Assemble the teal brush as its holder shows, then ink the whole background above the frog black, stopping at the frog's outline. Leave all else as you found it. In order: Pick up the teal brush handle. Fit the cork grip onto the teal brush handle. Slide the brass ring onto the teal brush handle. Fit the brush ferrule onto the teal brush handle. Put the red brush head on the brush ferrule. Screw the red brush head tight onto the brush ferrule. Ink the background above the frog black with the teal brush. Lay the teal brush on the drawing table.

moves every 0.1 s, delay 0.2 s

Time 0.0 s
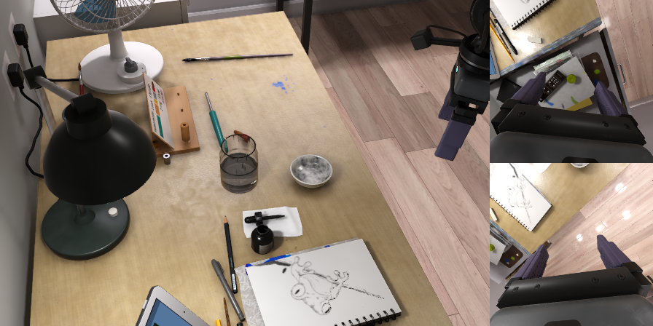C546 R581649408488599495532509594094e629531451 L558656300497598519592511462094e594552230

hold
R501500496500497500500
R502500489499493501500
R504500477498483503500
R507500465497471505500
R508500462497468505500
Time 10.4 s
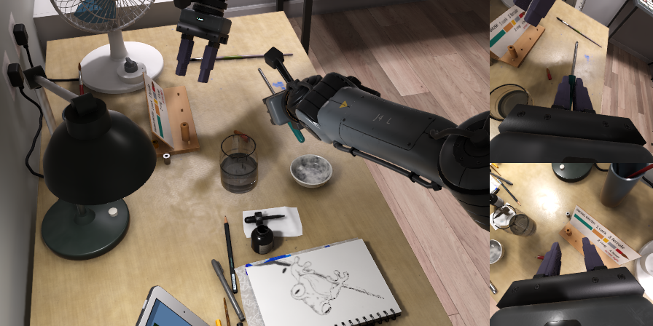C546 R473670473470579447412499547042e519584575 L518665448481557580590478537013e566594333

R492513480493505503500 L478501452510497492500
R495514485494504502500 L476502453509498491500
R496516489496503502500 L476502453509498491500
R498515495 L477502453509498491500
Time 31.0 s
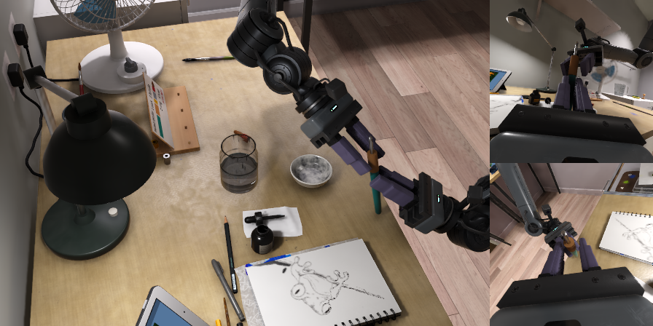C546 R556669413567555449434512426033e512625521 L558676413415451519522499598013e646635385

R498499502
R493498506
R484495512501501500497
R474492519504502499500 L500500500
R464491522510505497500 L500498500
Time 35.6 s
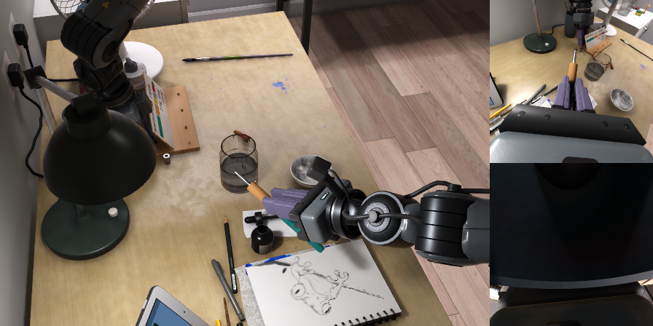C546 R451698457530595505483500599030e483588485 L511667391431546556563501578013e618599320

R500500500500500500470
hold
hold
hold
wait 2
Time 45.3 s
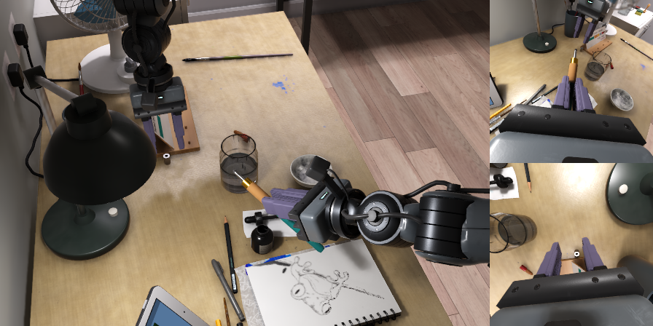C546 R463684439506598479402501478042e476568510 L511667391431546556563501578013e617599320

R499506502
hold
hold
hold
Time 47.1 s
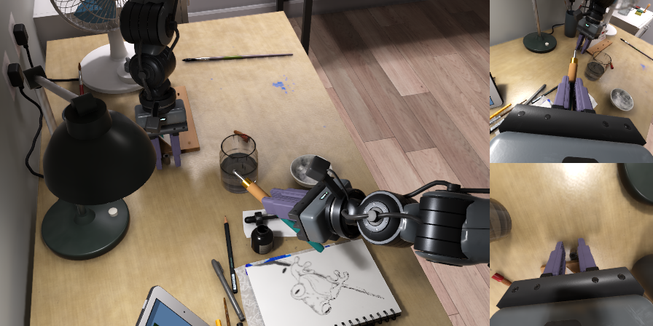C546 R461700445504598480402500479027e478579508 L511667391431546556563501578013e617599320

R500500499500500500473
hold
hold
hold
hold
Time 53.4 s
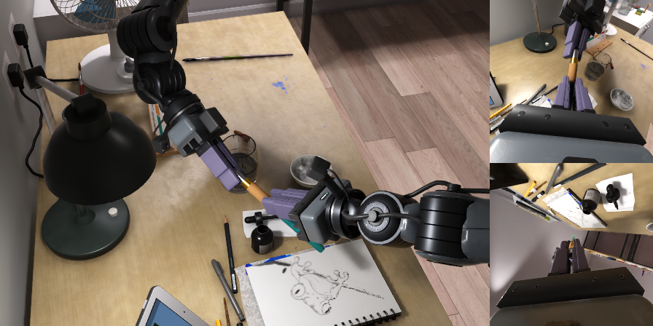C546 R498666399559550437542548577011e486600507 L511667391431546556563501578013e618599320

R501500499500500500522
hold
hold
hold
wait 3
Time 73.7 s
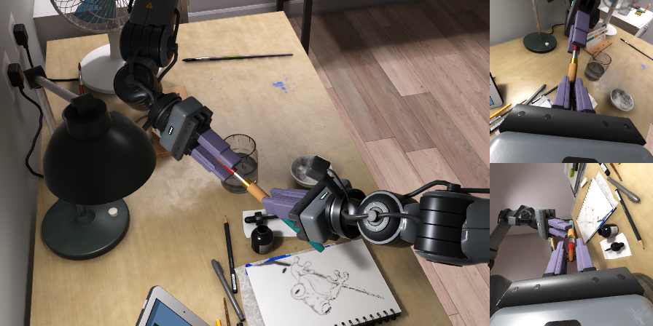C546 R496662403573534441455589495022e479581497 L511667391431546556563501578013e617599320

R500500500457481535500e500501502
R500500501467485527486
R500500500484492513500
hold
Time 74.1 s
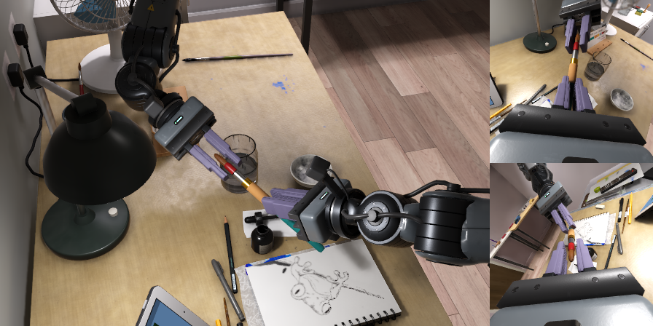C546 R496662403573534440432530433022e478580495 L511667391431546556563501578013e617599320

hold
hold
hold
R500500500509505492500e500504508
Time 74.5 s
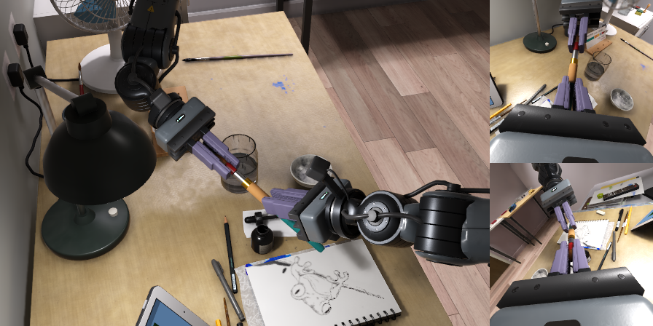C546 R496662403573533441432526431011e478580495 L511667391431546556563501578013e617599320

R500500500527513478497
R500500501539518468497
R500500500543519465497
R500500500543520465497
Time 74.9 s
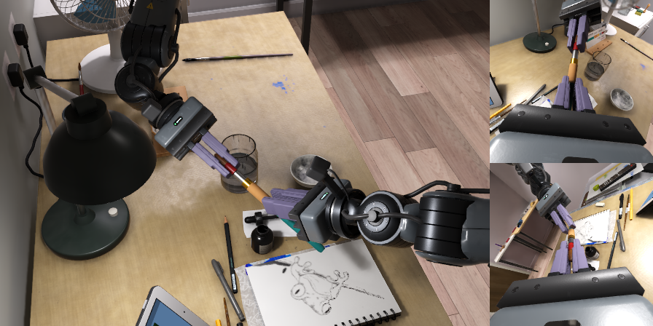C546 R496662403573533440436564458011e479582498 L511667391431546556563501578013e618599320

R500500500543520466504
R500500500543519466500
R500500500543519465500
R500500500543520465500
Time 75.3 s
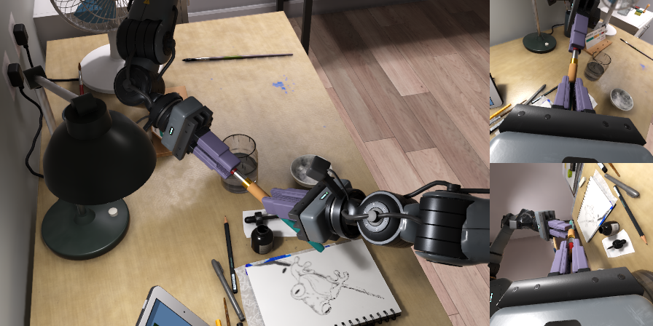C546 R496662403573533440479594527011e480586501 L511667391431546556563501578013e618599320

R500500500544520465500
R499500500543519465500
R500500499543519465500
R500500500543519466500
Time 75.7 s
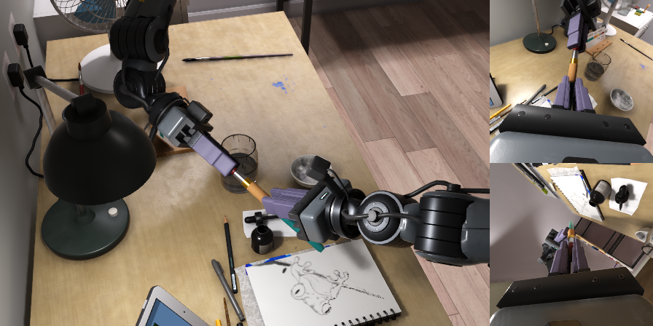C546 R496662403573533440538553576011e482591502 L511667391431546556563501578013e617599320

R500500500543519466500
R500501500543520465500
R500501500543520465500
R500500500543519465500
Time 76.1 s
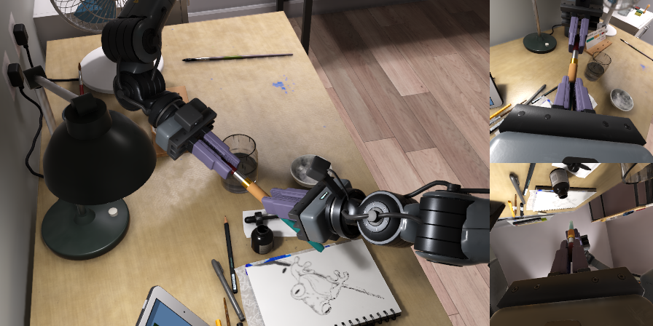C546 R496662403573533440568472567011e484596501 L511667391431546556563501578013e617599320

R500500500543519465500
R500500500543519465500
R500500500543519465500e506506494
R500500500543520465500
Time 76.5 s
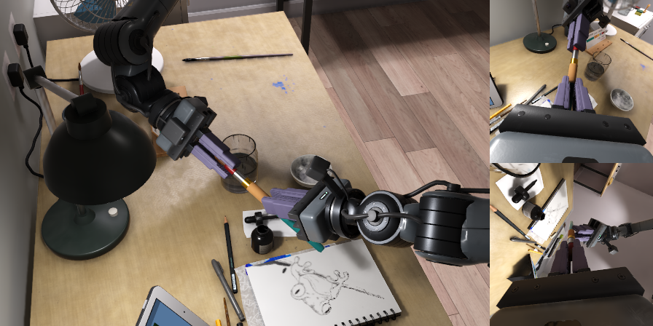C546 R496662403573533440547412509011e487601497 L511667391431546556563501578013e617599320

R500500500543519465500e504505496
R500500500543519465500e501502497
R500500500543519466500e501501499
R500500500544520465500
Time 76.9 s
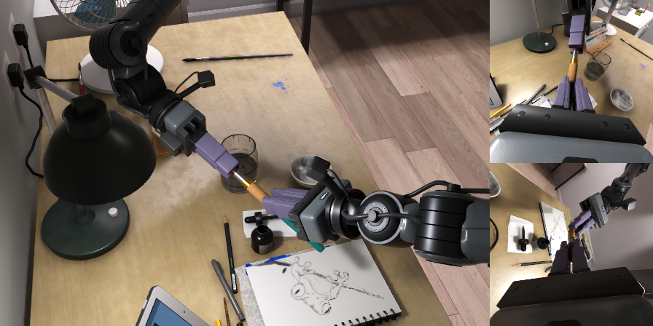C546 R496662403573533440490418443011e489603496 L511667391431546556563501578013e617599320

R500500500544520465500
R500500500533515473500
R500500500516507487500
hold
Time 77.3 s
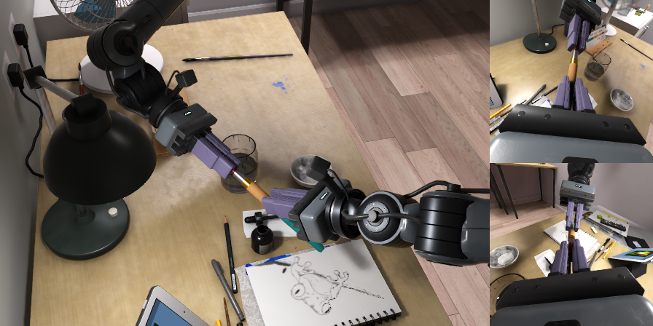C546 R497662403573533440444479420011e491606494 L511667391431546556563501577013e617599320

hold
R500500500500500501511
hold
hold
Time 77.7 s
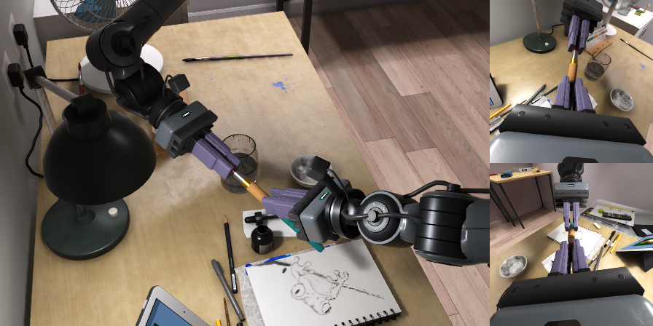C546 R496662403573533440442483420011e491606494 L511667391431546556563501577013e617599320

hold
R500500500497498502500e497495500
R500500499481491515500e492490505
R499500500465484528500
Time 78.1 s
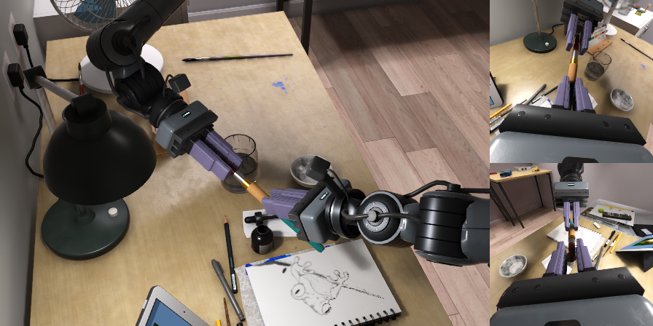C546 R497662403573534440442482420022e491606494 L511667391431546556563501578013e617599320

R500500501459481533500
R501500500457481535500
R500500499457481535500
R500500500457480535500
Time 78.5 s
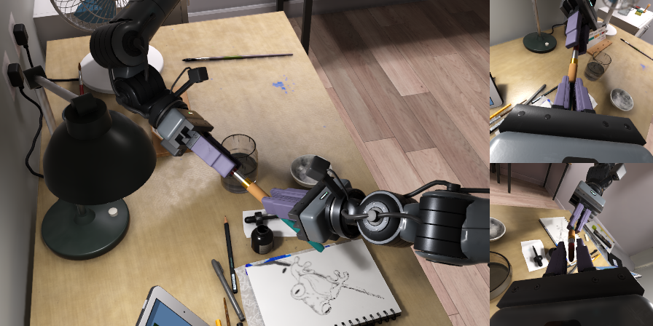C546 R497662403573533440487421440022e487601497 L511667391431546556563501578013e617599320

R500500500457480535500
R500500500457481535500
R500500500456481535500
R500500500457480535500
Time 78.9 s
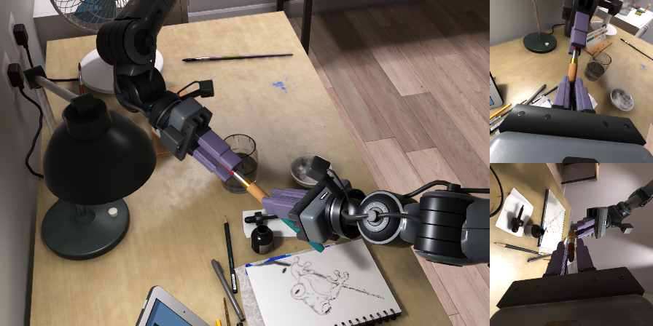C546 R497662403573533440545411505022e485597500 L511667391431546556563501578013e617599320

R500500499457480535500
R500500499457481535500
R501501500457481534500
R500500500457481535500
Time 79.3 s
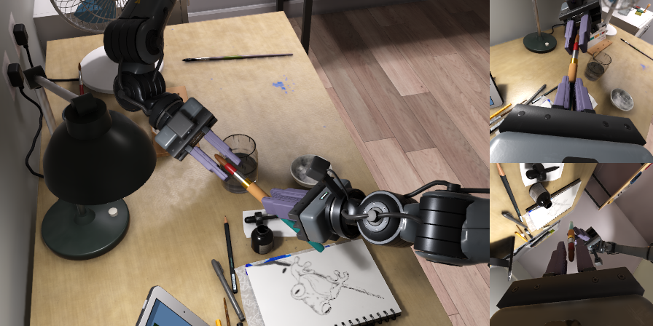C546 R497662403573533440568468566022e482592501 L511667391431546556563501578013e617599320

R500500500457481535500
R500500500457481535500e494485498
R500500500457481535500
R500500500457481535500
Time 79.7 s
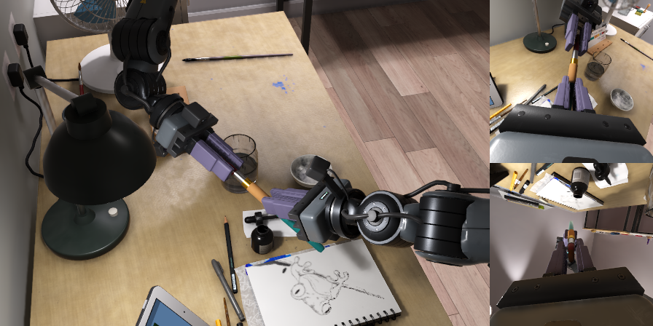C546 R497662403573533440547540579022e481589501 L511667391431546556563501578013e617599320

R501500499457480534500
R501500499457480535500
R500500499457481535500
R500500500457481534500
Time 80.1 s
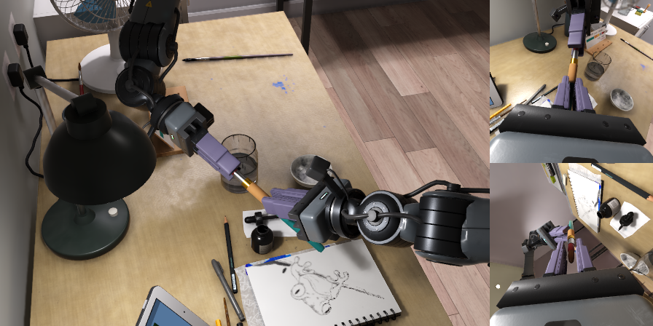C546 R497662402573533441482594530022e479583498 L511667391431546556563501578013e617599320

R500500500457481535500
R500500499457481535500
R500500500457480535500e500500497
R501500500460481532486e500502503
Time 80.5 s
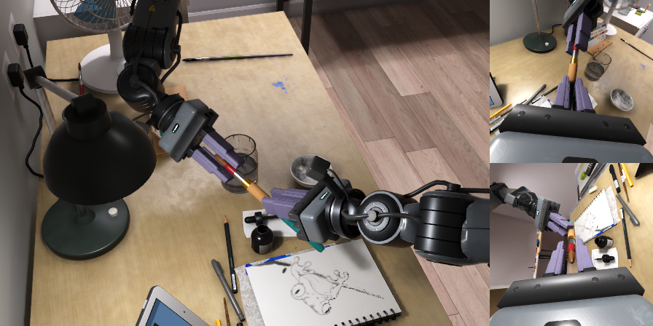C546 R497662402573534440437568461022e478580495 L511667391431546556563501578013e617599320

R501500500475489520500
hold
R499500500
R499501500500500500500
